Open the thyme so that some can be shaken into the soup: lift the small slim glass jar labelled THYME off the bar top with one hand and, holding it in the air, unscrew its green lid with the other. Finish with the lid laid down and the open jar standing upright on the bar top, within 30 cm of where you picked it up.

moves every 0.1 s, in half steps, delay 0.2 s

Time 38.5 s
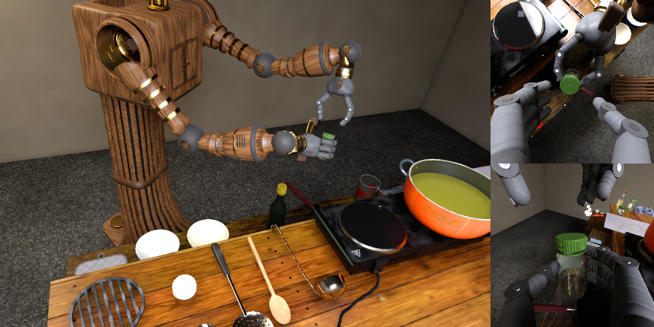C536 R586667514574538556566479428038t500472644i523526646m500528646r477527646e465667511 L590644526486590459410505544066t500543645i523459647m500459647r477459647e529624589

R497498499
hold
hold
L497498504500498500500t500499500i500501500m500501500r500501500
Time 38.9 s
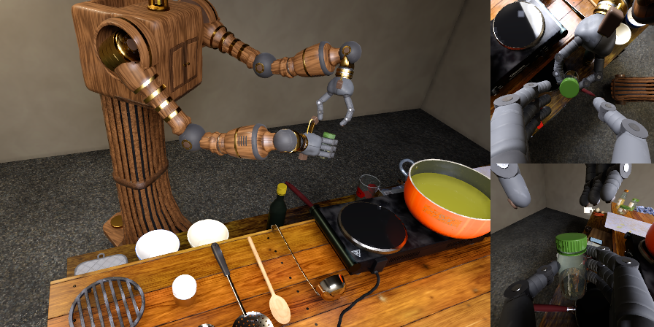C536 R586667515573539556566478428038t500472644i523526646m500528646r477527646e466666512 L590645526486590459410505543066t500543645i523459647m500459647r477459647e529624589

R497498499 L497498499503490505500t500497500i500502500m500502500r500502500
L499502494505476511500t500489499i500506500m500506500r500506500
L500506491509456520500t500496499i500502500m500502500r500502500
L500510491513438527500t500488498i500507499m500507499r500507499
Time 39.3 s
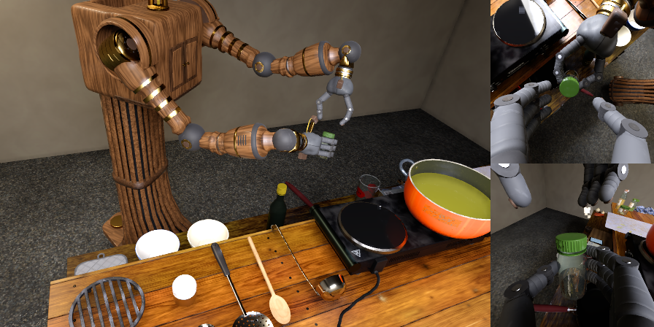C536 R586667515574538556566478428038t500472644i523526646m500528646r477527646e466666512 L590645526486590460406501535062t500540645i523461647m500461647r477461647e529623589

R498498501 L499508494515428531500t500503500i500499500m500499500r500499500
L497508495514424533500i500499500m500499500r500499500
L497508495514422533500
R499498503 L499510494516422532500
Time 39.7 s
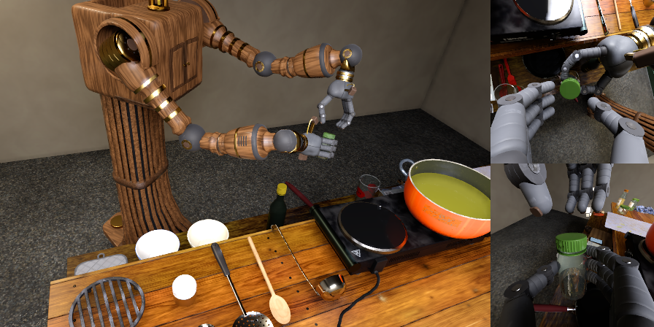C536 R586667515574538556566478428038t500472644i523526646m500528646r477527646e466667512 L590647524485591462403480490054t500535644i523464646m500464646r477464646e529622588

L499510494516422534500
L499510494514422533500
L498512492513426532500
L498514492514436529500
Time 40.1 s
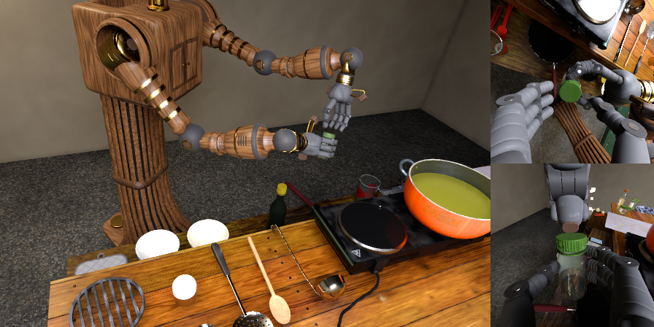C536 R586667515574538556566478428038t500472644i523526646m500528646r477527646e466667512 L590649522484591463440461430059t500539645i523463646m500463646r477462646e529620587

L496518491509454520500
L493522490505472511500
R497498499 L494520492503486505500
R500498500 L498512496t500496500i500504500m500504500r500504500
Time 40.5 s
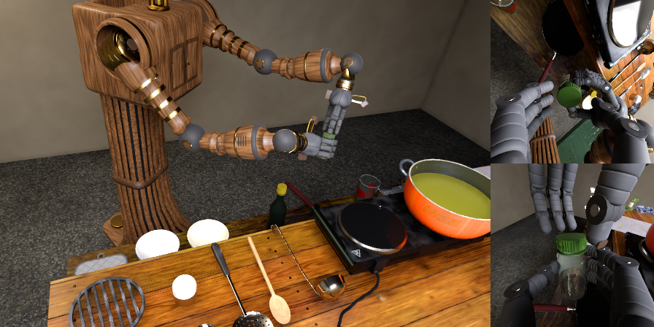C536 R586667515574538556566478428038t500472644i523526646m500528646r477527646e466667512 L589653520483591463474460412059t500539645i523462646m500462646r477462646e529619586

R503500501 L500508500t500488500i500512500m500512500r500512500
hold
Lt500488500i500512500m500512500r500512500
R496498502 Lt500488500i500512500m500498500r500512500
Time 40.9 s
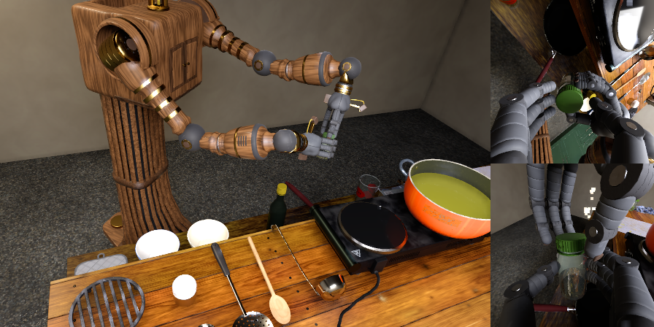C536 R587667515574538556566478428038t500472644i523526646m500528646r477527646e466666512 L589656519483591463478460411045t500532645i523471647m500470647r477471647e528620586

Lt500488500i500512500r500512500
R497498499 L496500497t500501500i500512500r500512500
L499500498t500491497i500504498m500511498r500502499
Lt500480491i500509495m500515497r500505496
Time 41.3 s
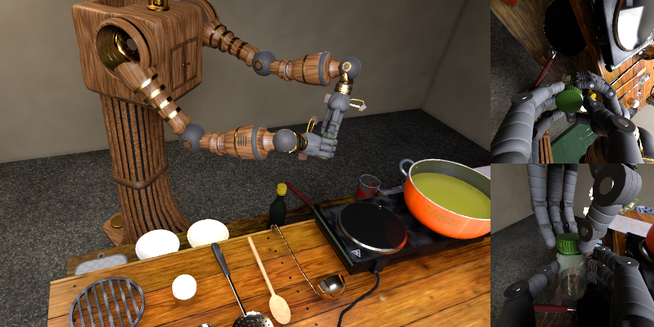C536 R586667515574538556566478428038t500472644i523526646m500528646r477527646e466666512 L589656519483591463478460411039t500524646i523479647m500467647r477482647e528620586

R499498503 Lt500471487i500511494m500517496r500508495
Lt500476490i500511496m500515497r500507497
R497496504 Lt500475489i500513496m500517496r500508497
R497498499 L497498499t500473487i500514495m500520495r500510496
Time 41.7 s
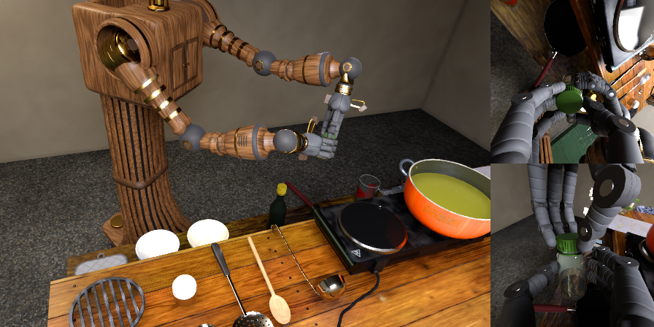C536 R586667515574538556566478428038t500472644i523526646m500528646r477527646e466667513 L589656519483591463478460411035t500522644i523481646m500470646r477484645e528620586

Lt500471486i500515494m500521495r500511496
R501500497
Lt500472486
L498498501r500510496
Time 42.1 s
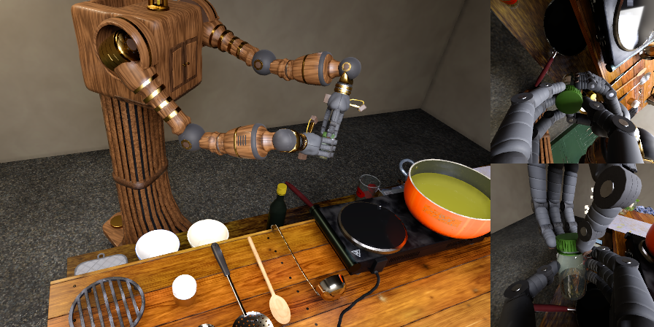C536 R586667515574539556566478428038t500472644i523526646m500527646r477527646e466667512 L589656519483591463478460411035t500522644i523481646m500469647r477484645e528620586

L496496502
L496496500
R499500503501498502500 L498498501
R501500502t500530489i500484495m500480494
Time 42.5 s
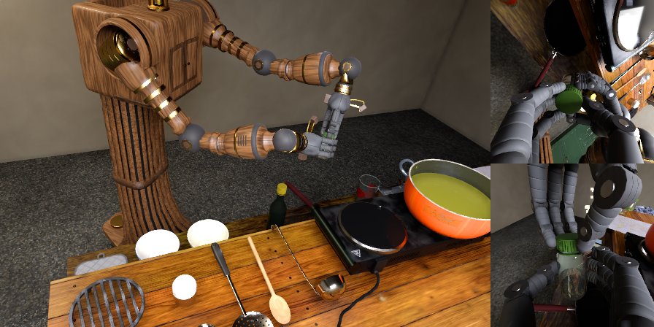C536 R586667515574538555566478428038t500472644i523526646m500527646r477527646e466667512 L589656519483591463478460411035t500522644i523481646m500469647r477484645e528620586

hold
R498498501 L496496500
R499500503500500500500t500516496i500492498m500490497r500491498 L498496501
R502500504t500501500i500500501m500500501r500500501 L501498502
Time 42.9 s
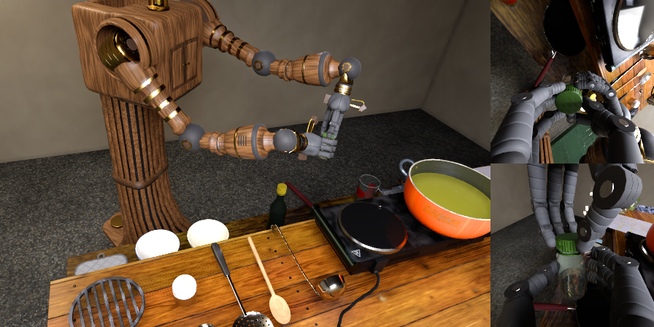C536 R586667514573539556566479428038t500471644i523525646m500527646r477527646e466666512 L588656519483592464478460411035t500522644i523480646m500469647r477484645e528620585

Rt500499500i500502500m500502500r500502500
Rt500498500i500503500m500503500r500503500
Rt500497499i500504499m500503499r500503499
Rt500495500i500507500m500505500r500505500
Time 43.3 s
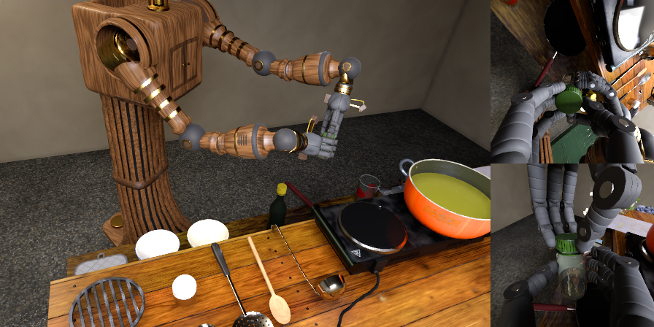C536 R586667515573539556566479428043t500469645i523528646m500530647r477529647e466666512 L589656519483592464478460411035t500521644i523480646m500469647r477484645e528620586

R497498499 L497498499
Lt500473487i500516494m500522493
hold
hold
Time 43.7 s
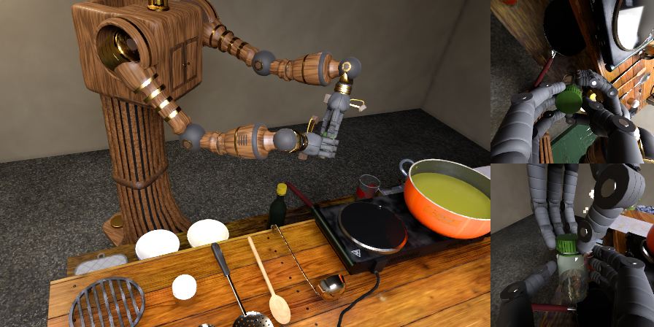C536 R586667515573539556566479428051t500465644i523534646m500534647r477533646e466666512 L589656519483591463478460411035t500521643i523481646m500469647r477483645e528620586

L498498501498510496500
R497500499 L498498501494530487500
R496502497 L496498502490554478500
R496502497503502501500 L497500504485576469500
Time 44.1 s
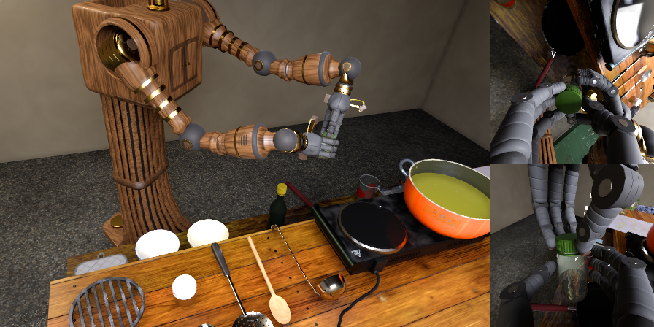C536 R586667515573539556566479428052t500465645i523534646m500534647r477534647e466666512 L589656519483591463467459415035t500521644i523481646m500469646r477483645e528620586

R495500498 L495498504483588464500
R495500498503502501500 L495498504482592462500
R496502495504502503500 L496498502482594462500
R497504493 L500500500482594462500
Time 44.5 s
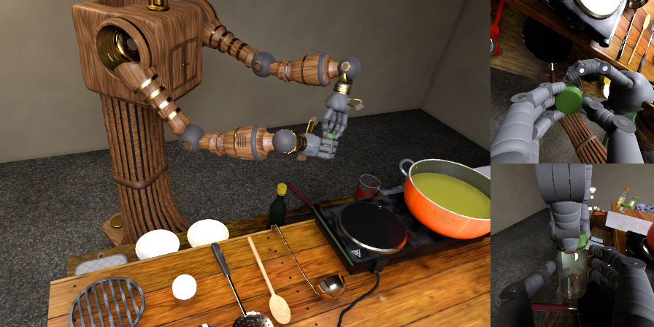C536 R585668514574538556566480427052t500465645i523534646m500534647r477534647e465667512 L588656520483591463415468459035t500521644i523481646m500469646r477483645e527622586

R497502495501500502500 L500500500484584468500
R498500496 L499500503488564475500
Rt500505500i500495500m500495500r500495500 L500498504492540484500
hold
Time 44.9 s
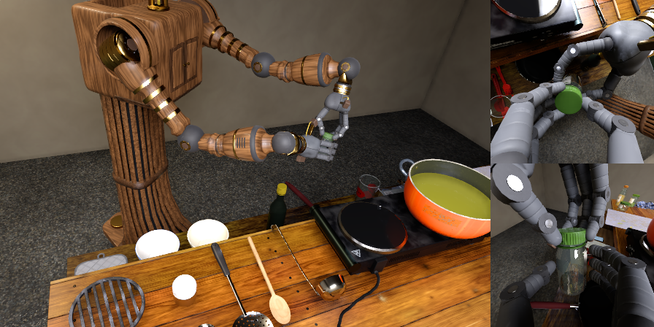C536 R585669513573539556565482426052t500465645i523534646m500534647r477534647e465667511 L588656520483591463403490520035t500521644i523481646m500469646r477483645e527623586

Rm500495500r500495500
R499500503t500499500i500495500m500495500r500495500 L499498503500500500500
Rt500499500i500495500m500495500r500495500
Rm500495500r500495500
